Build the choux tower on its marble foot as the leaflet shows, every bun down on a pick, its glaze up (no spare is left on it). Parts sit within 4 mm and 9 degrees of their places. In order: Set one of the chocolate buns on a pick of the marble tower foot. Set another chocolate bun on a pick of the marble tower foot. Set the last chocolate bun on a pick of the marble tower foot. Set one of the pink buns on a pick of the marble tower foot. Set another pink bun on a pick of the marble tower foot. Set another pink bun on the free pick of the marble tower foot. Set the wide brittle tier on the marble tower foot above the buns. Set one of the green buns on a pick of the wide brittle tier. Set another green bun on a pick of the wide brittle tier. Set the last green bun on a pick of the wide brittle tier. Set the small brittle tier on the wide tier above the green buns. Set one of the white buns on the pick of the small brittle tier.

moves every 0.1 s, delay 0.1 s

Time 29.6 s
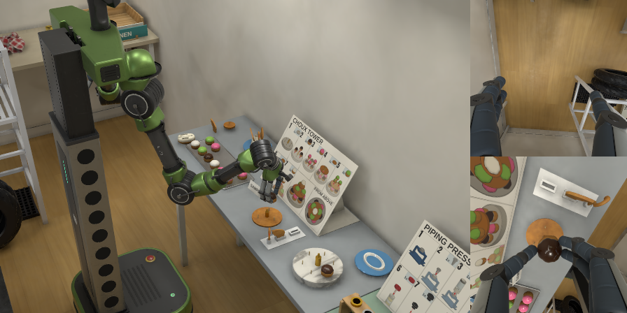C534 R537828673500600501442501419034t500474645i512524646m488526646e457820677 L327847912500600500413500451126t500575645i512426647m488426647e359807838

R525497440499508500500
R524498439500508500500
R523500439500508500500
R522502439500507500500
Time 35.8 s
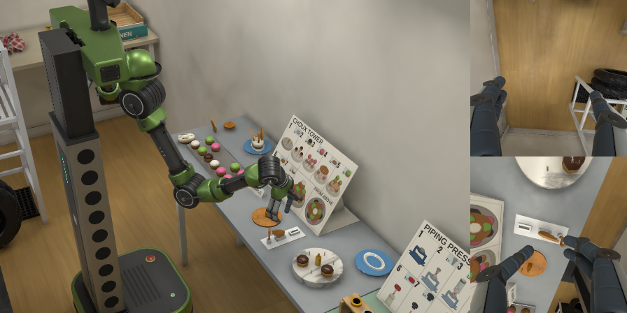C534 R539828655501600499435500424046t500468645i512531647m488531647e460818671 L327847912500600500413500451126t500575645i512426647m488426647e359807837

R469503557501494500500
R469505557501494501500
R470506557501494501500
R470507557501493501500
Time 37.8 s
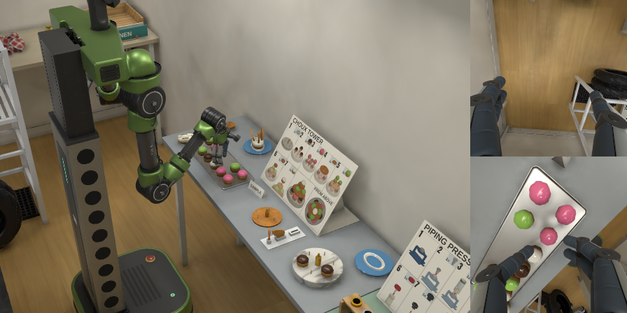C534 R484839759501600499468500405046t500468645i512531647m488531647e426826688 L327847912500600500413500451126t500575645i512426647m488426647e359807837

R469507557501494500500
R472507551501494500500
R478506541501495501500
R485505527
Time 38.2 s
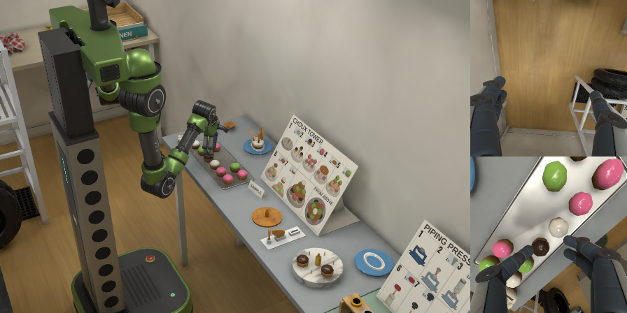C534 R473842778501600500475500403046t500468645i512531647m488531647e430825695 L327847912500600500413500451126t500575645i512426647m488426647e359807837

R493502513
hold
hold
hold
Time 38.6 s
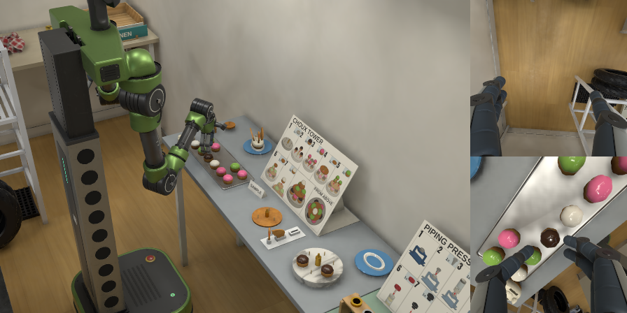C534 R472843782500600500476500403046t500468645i512531647m488531647e430825696 L327847912500600500413500451126t500575645i512426647m488426647e359807837

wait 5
R500500498
hold
hold
hold
R499511498
R499521498
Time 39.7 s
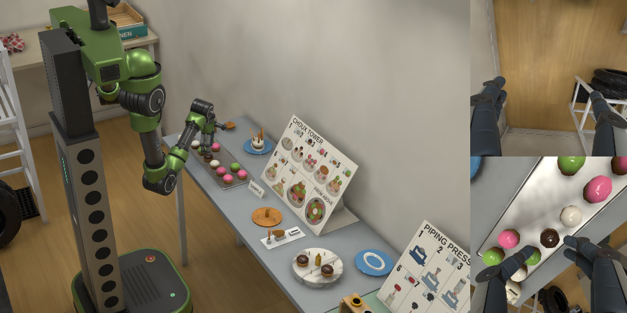C534 R472843781500600500476500403046t500468645i512531647m488531647e430825696 L327847912500600500413500451126t500575645i512426647m488426647e359807837

R499526498
R499522499
R499517499
R499513499
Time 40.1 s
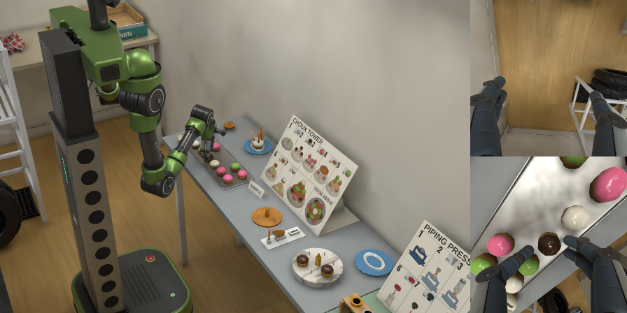C534 R471851781500600500476500403046t500468645i512531647m488531647e428826693 L327847912500600500413500451126t500575645i512426647m488426647e359807837

R500507499
hold
hold
hold
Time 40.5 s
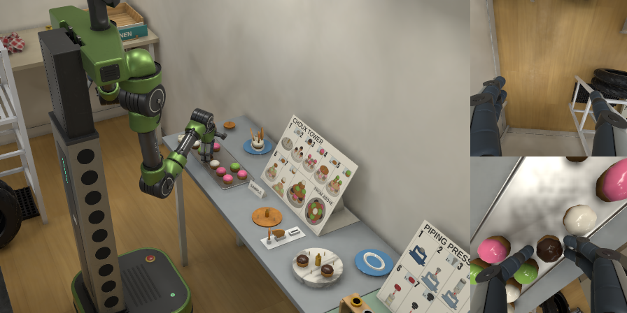C534 R471854781500600500476500403046t500468645i512531647m488531647e428826692 L327847912500600500413500451126t500575645i512426647m488426647e359807837

Rt500504501i500495500m500494500
hold
Rt500505500i500495500
Rt500506500i500495500m500494500
Rt500501500i500495500m500497500
Ri500495500m500499500
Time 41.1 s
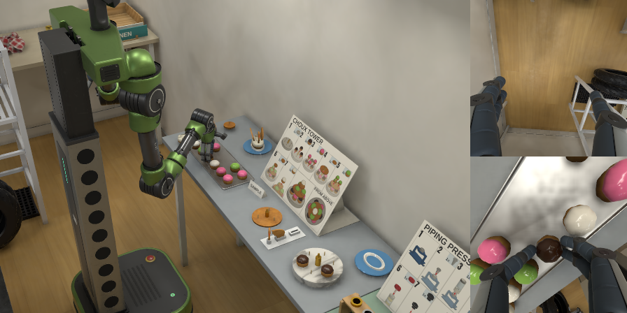C534 R471854781500600500476500403036t500473646i512525647m488526647e428826692 L327847912500600500413500451126t500575645i512426647m488426647e359807837

Rt500502499i500499500m500497499
Rt500506498i500499499m500496498
R500494499
R499482499i500498499m500496499
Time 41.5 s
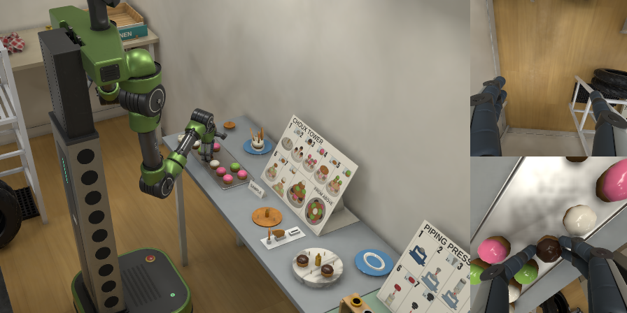C534 R471854781500600500476500403034t500473645i512524647m488525647e428826692 L327847912500600500413500451126t500575645i512426647m488426647e359807837

R504472493500501499500
R513468483500503499500
R524470471500506500500
R532472462500508500500
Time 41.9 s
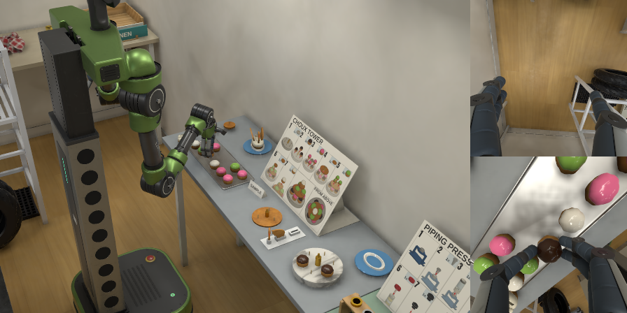C534 R474845778501600500474500403033t500474645i512524646m488525647e429826693 L327847912500600500413500451126t500575645i512426647m488426647e359807837

R536475455500510500500
R537480451500511500500
R538486449499511500500
R538491447499511500500
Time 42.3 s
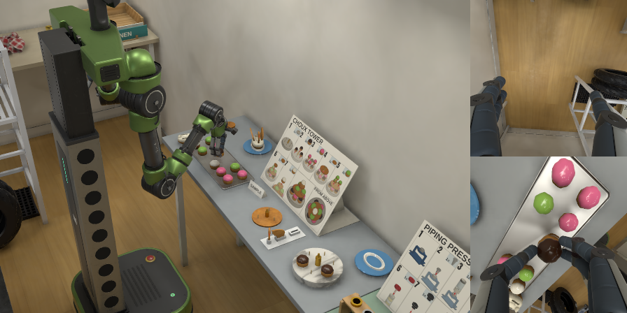C534 R487837763500600501462501407033t500474645i512524646m488524647e430826691 L327847912500600500413500451126t500575645i512426647m488426647e359807837

R538494446499511500500
R538496446500511500500
R537497446500511499500
R537497446500511499500
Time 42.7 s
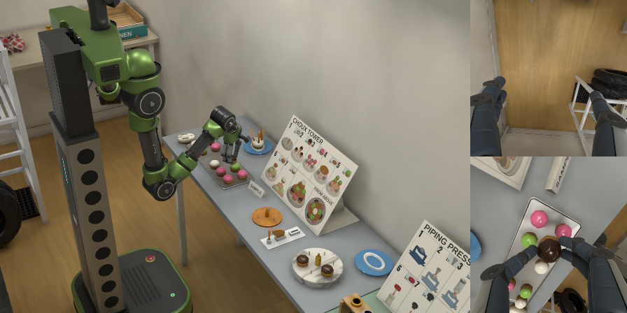C534 R501835744500600501450500413032t500475645i512524646m488524647e431826690 L327847912500600500413500451126t500575645i512426647m488426647e359807837

R537497446499511499500
R537497446499511500500
R537497446499511500500
R537497446499511500500
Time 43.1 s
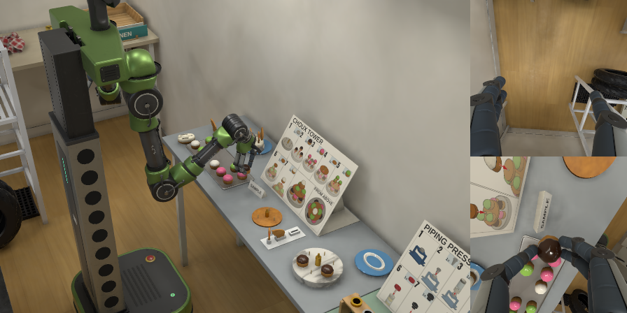C534 R515834725500600501439501421032t500475645i512524646m488524647e436825689 L327847912500600500413500451126t500575645i512426647m488426647e359807837

R537497445499511500500
R537497445500511499500
R536497445500511499500
R536497445500511499500
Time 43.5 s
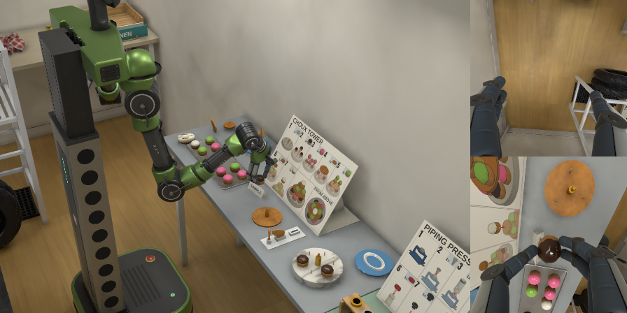C534 R528833706500600501428500430032t500475645i512524646m488524647e445824687 L327847912500600500413500451126t500575645i512426647m488426647e359807837

R536497445499511500500
R536497445499510500500
R535497445499510500500
R535497445500511499500
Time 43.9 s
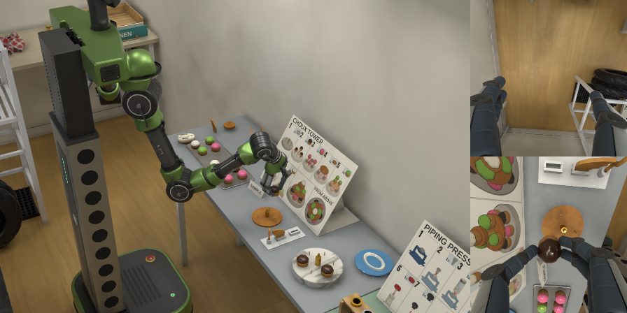C534 R542832687500600500420500440032t500475645i512524646m488524647e456821682 L327847912500600500413500451126t500575645i512426647m488426647e359807838

R535497444500511499500
R535498444500511499500
R534499444499510500500
R534500444499510500500
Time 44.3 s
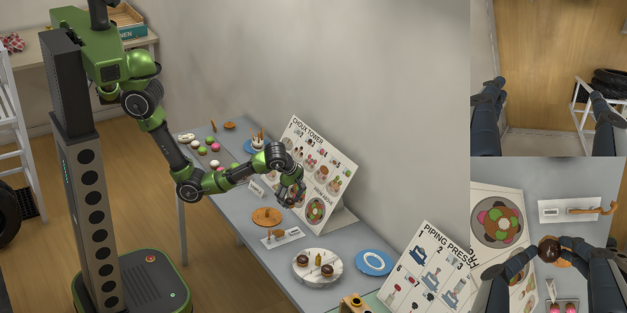C534 R555831667500600501412501452032t500475645i512524646m488524647e467815675 L327847912500600500413500451126t500575645i512426647m488426647e359807838

R533501444499510499500
R533502444500511499500
R532503443500511499500
R532504443500511499500
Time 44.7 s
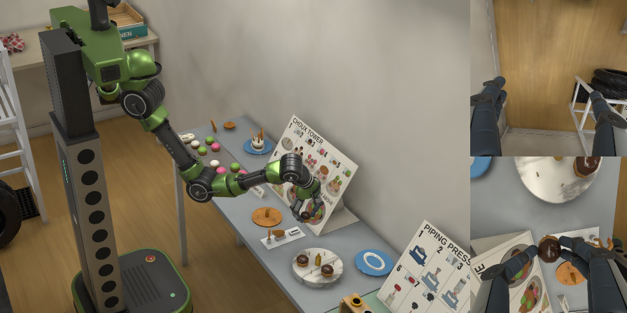C534 R567832647500600501407500463032t500475645i512524646m488524647e477808666 L327847912500600500413500451126t500575645i512426647m488426647e359807838

R529504449499509499500
R523504459499507499500
R515503472499505500500
R507502486
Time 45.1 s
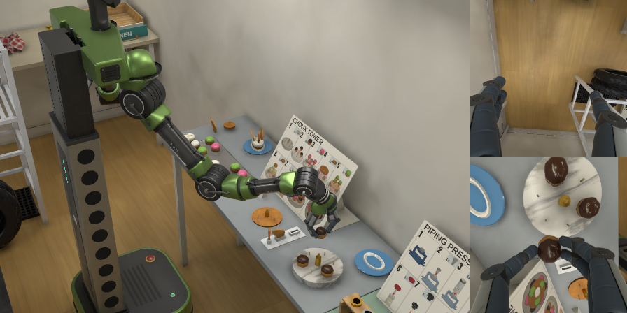C534 R577834630500600500404500473032t500475645i512524646m488524647e484799659 L327847912500600500413500451126t500575645i512426647m488426647e359807838

R502500495
hold
R499499500500500499500
hold
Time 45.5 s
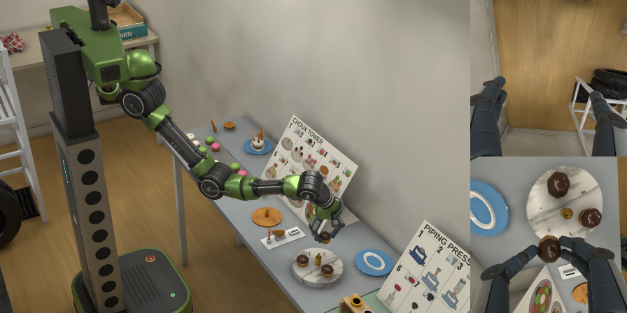C534 R578834628500600500403500475032t500475645i512524646m488524647e485798658 L327847912500600500413500451126t500575645i512426647m488426647e359807838

hold
hold
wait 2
R499499501
Rt500502500i500497499
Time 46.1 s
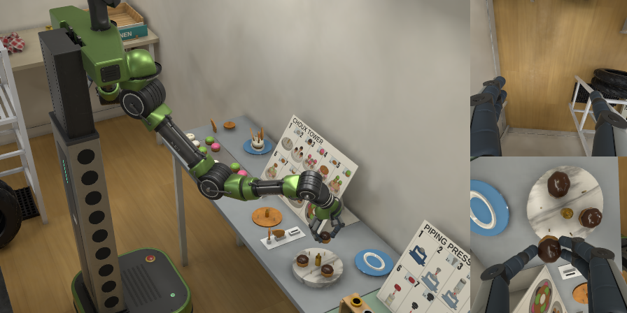C534 R578834628500600500403500475032t500475645i512524646m488524647e485799658 L327847912500600500413500451126t500575645i512426647m488426647e359807837

hold
hold
R500510496500503500500
R501520492500506500500
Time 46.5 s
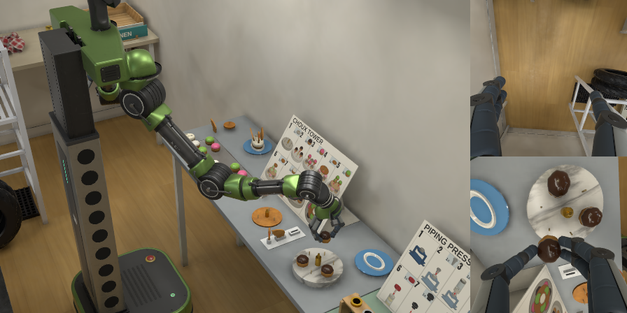C534 R579835628500600500403500476032t500475645i512523646m488523647e485799658 L327847912500600500413500451126t500575645i512426647m488426647e359807837

R500526491500506500500
R500523493500505500500
R500518496
R499514498
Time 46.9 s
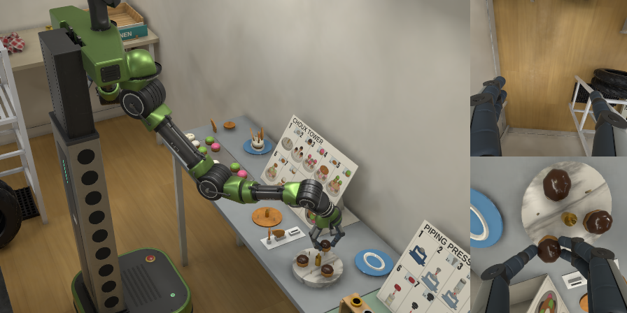C534 R579843626500600500402500482032t500475645i512523646m488523647e484799658 L327847912500600500413500451126t500575645i512426647m488426647e359807838

R499511499
R499510500
R500508500
R499506500
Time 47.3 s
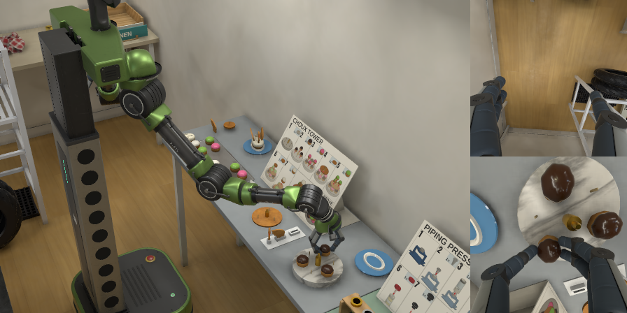C534 R579847626500600500402500482032t500475645i512523646m488523647e483800658 L327847912500600500413500451126t500575645i512426647m488426647e359807837

hold
hold
R500500500
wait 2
Rt500502500i500499500m500498500
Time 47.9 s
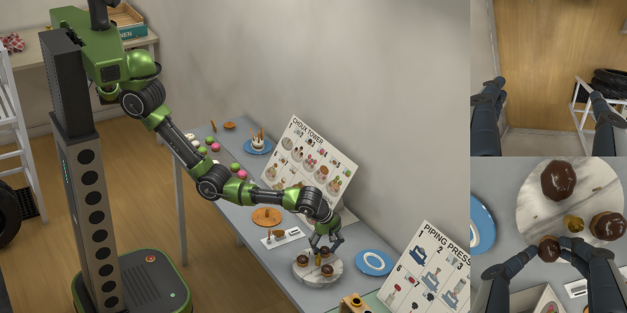C534 R579848626500600500402500482031t500475645i512523646m488524647e483800658 L327847912500600500413500451126t500575645i512426647m488426647e359807837

Rt500501500m500499500
Rt500499500i500501500m500501500
Rt500497500i500502500m500502500
Rt500496500i500504500m500503500
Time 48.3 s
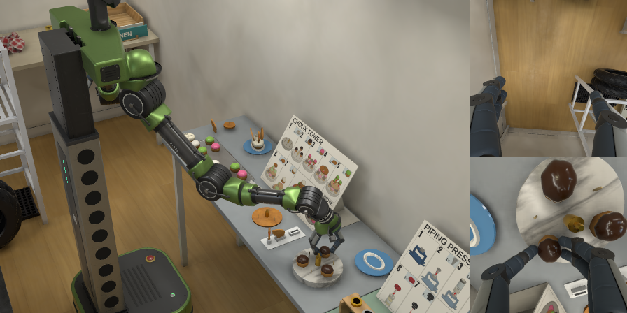C534 R579848626500600500402500482034t500474645i512524646m488525647e483800658 L327847912500600500413500451126t500575645i512426647m488426647e359807837

Rt500495500i500505500m500504500
Rt500496500i500505500m500505500
Rt500497500i500504501
hold
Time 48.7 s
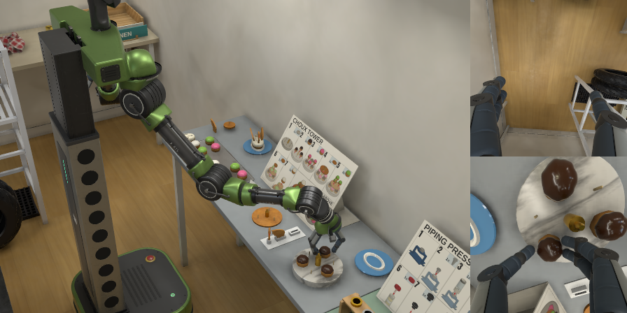C534 R579848626500600500402500482043t500469645i512529646m488530647e483800658 L327847912500600500413500451126t500575645i512426647m488426647e359807838

hold
R499498500i500501500
R499490500
R498481502500499500500
R491476513500497500500
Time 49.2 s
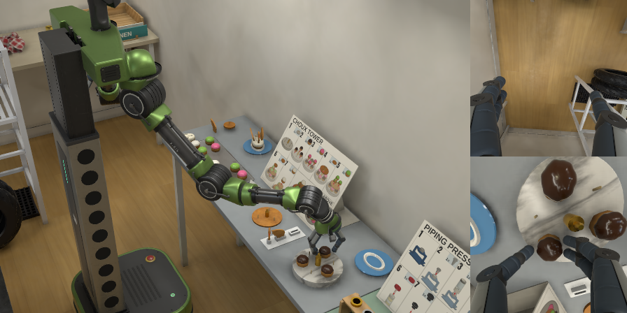C534 R579846626500600500402500482045t500468645i512531647m488531647e483800658 L327847912500600500413500451126t500575645i512426647m488426647e359807838

R483477527500494500500
R475480541500491500500
R472481549500489500500
R469483554501487500500
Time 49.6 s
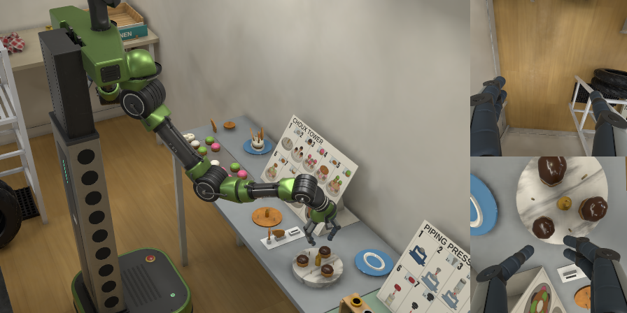C534 R573838636501600500403500475046t500468645i512531647m488531647e478807664 L327847912500600500413500451126t500575645i512426647m488426647e359807837

R468485556501487500500
R467489556501487501500
R467493556500487501500
R468497556500487501500
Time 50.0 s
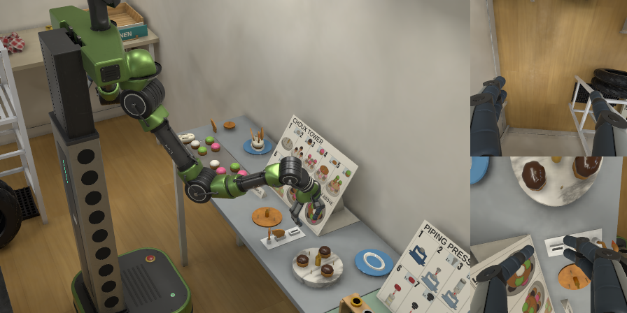C534 R562833656501600500409501460046t500468645i512531647m488531647e469814673 L327847912500600500413500451126t500575645i512426647m488426647e359807837

R468500557501487501500
R468503557501487501500
R467505557501487500500
R467506556500487500500
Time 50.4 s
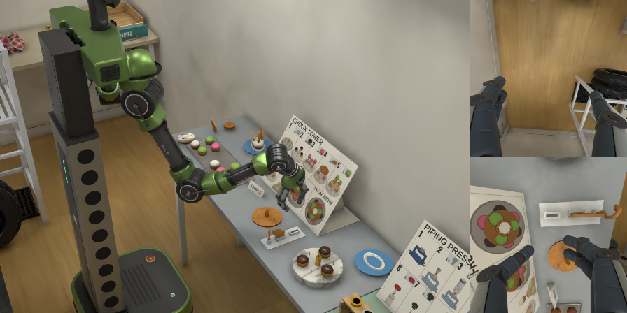C534 R550834676500600500416500445046t500468645i512531647m488531647e459819680 L327847912500600500413500451126t500575645i512426647m488426647e359807837

R467506556501487500500
R468505555501487501500
R468505555501487501500
R468505555500487501500
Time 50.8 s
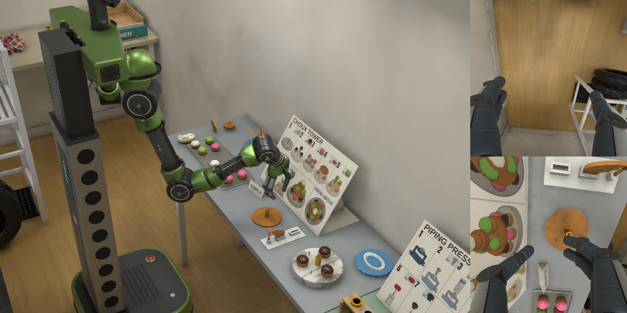C534 R538836697501600500426500433046t500468645i512531647m488531647e449823686 L327847912500600500413500451126t500575645i512426647m488426647e359807837

R468506556500487500500
R468506556501487500500
R468506556501487500500
R468505555501487500500
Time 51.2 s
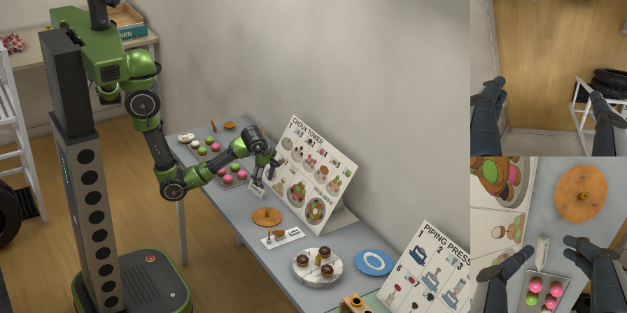C534 R527838717501600499438500421046t500468645i512531647m488531647e441825689 L327847912500600500413500451126t500575645i512426647m488426647e359807837

R468505555501487500500
R467506555501487501500
R468506554501488501500
R473506546501490500500
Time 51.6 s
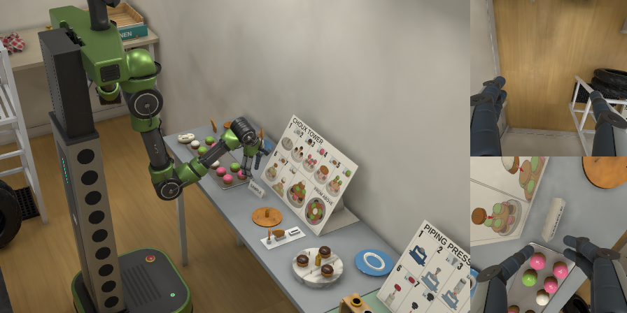C534 R515840737500600499452500412046t500468645i512531647m488531647e436825691 L327847912500600500413500451126t500575645i512426647m488426647e359807837

R480506535501492500500
R488504519
hold
hold
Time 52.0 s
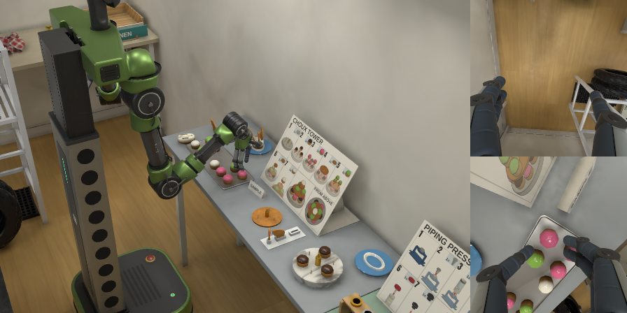C534 R508842749501600500460500409046t500468645i512531647m488531647e435825692 L327847912500600500413500451126t500575645i512426647m488426647e359807837

hold
hold
hold
hold
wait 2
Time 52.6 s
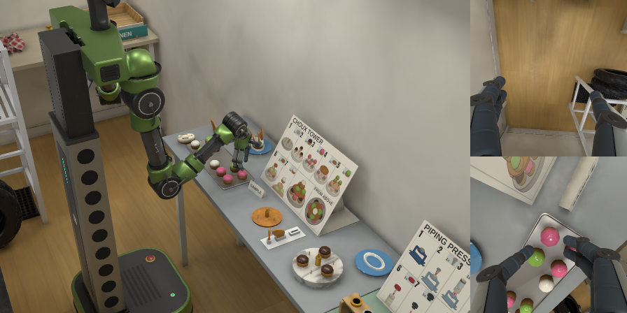C534 R508842749500600500460500409046t500468645i512531647m488531647e435825692 L327847912500600500413500451126t500575645i512426647m488426647e359807837

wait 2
R500511498
R499522498
R499526498
R499522498
R500517499
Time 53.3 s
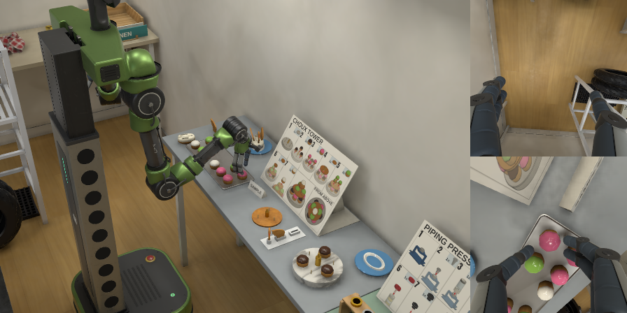C534 R508849749500600500460500409046t500468645i512531647m488531647e432826691 L327847912500600500413500451126t500575645i512426647m488426647e359807837

R500513499
R500507499
hold
hold
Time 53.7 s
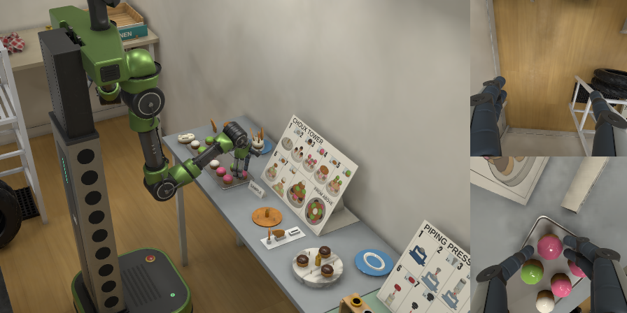C534 R508853749500600500460500409046t500468645i512531647m488531647e431826690 L327847912500600500413500451126t500575645i512426647m488426647e359807837

hold
Rt500504500i500496500m500495500
Rt500505500i500495500m500494500
Rt500505500i500495500
Rt500505500i500495500m500494500
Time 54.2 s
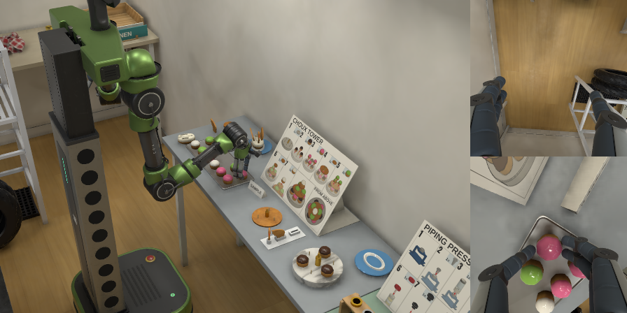C534 R508853749500600500460500409038t500472646i512527647m488527647e431826690 L327847912500600500413500451126t500575645i512426647m488426647e359807837

Rt500499500i500495500m500499500
Rt500499500i500495500
Rt500504499i500498499m500496499
Rt500506498
R500498499t500506499i500500499
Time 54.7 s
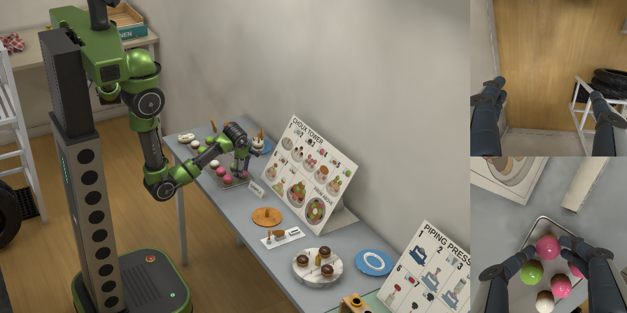C534 R508853749500600500460500409036t500472646i512524647m488525647e431826690 L327847912500600500413500451126t500575645i512426647m488426647e359807837

R499489499
R500477497i500498500
R503468487500501500500m500496499
R508465474500503500500
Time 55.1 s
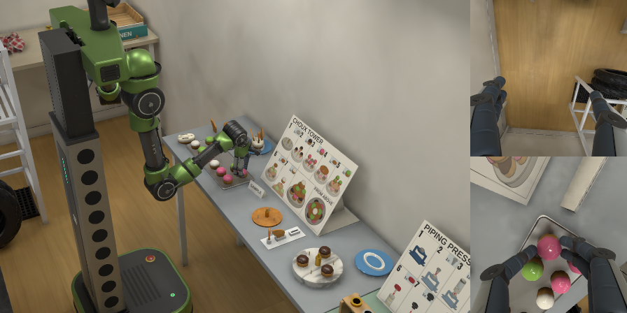C534 R508848749501600500459500409034t500474645i512525647m488525647e433825691 L327847912500600500413500451126t500575645i512426647m488426647e359807837

R513465460500505500500
R517467450500507500500
R520472444500507500500
R522479440500508501500
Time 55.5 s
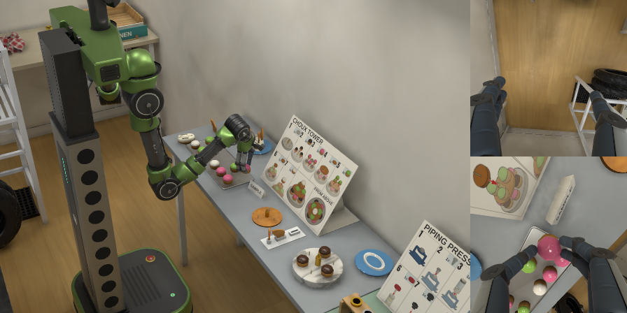C534 R513836735501600501454501411034t500474645i512525647m488525647e437825690 L327847912500600500413500451126t500575645i512426647m488426647e359807837

R523486439499508501500
R524490438499508500500
R525494438499507500500
R525494437500507500500
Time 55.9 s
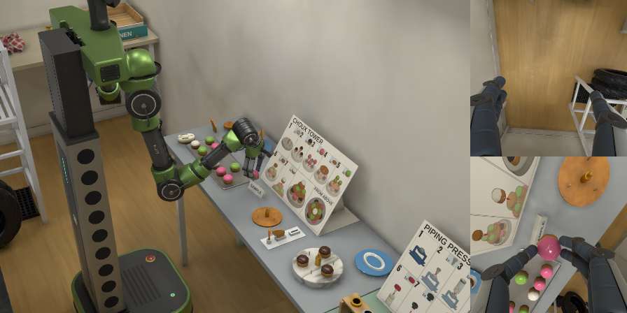C534 R522831713500600501445500416033t500474645i512524647m488525647e443824688 L327847912500600500413500451126t500575645i512426647m488426647e359807837

R525495437500507500500
R525496437499507500500
R525497438499507500500
R525496438499507500500
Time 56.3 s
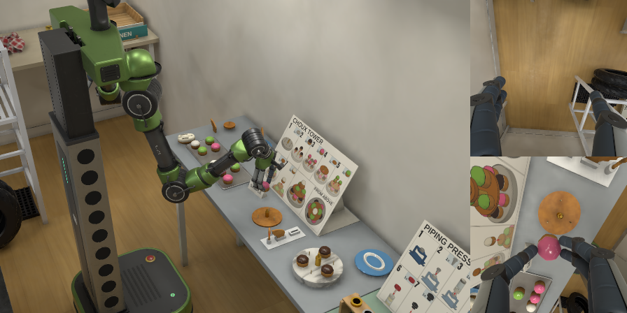C534 R531829691500600501438500421033t500474645i512524647m488525647e451822683 L327847912500600500413500451126t500575645i512426647m488426647e359807838

R525496437499507499500
R525497437500507499500
R525498437500507499500i500497499m500496499
R525499437500507500500
